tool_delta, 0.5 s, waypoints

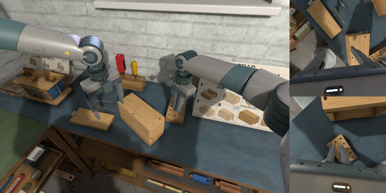R 137 553 472, -4 100 -4, -48 1 88, 19. L -165 456 397, 0 100 0, 73 0 68, 109. Base. Camera 636, -3 70 71, 100 4 0

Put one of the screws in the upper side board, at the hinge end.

R492509501498494502500 L520467513501500500500 B500500500
